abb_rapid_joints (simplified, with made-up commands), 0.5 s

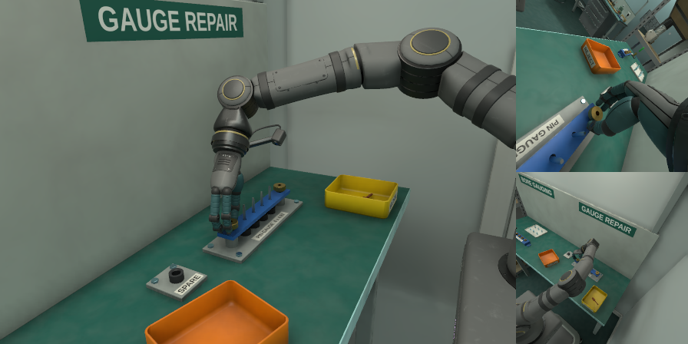R joints 33 61 62 71 -15 71 -88, 526 109 854, 1 0 -100, -23 97 0, 30, tips 13 18 105, 20 61 105, 5 60 105. Torso joints 461. Base. Camera 199 552 1142, 48 -80 -35, -86 -51 -3
MoveAbsJ [33.1,61.1,62.1,71.3,-14.6,71.1,-88.0], v10, fine, tool0;
g_MoveTo 29.7;
Set_thumb [13.1,18.1,104.6];
Set_index [19.7,60.8,105.1];
Set_middle [4.8,60.1,105.3];
Set_torso [461.0];
Set_base [0.0,0.0,0.0];

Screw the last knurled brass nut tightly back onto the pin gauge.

MoveAbsJ [26.4,66.1,61.9,60.0,-17.5,84.5,-99.0], v100, fine, tool0;
g_MoveTo 28.9;
Set_thumb [13.1,19.2,104.6];
Set_index [19.6,61.0,105.2];
Set_middle [5.8,59.1,105.3];
Set_base [0.0,0.1,0.0];
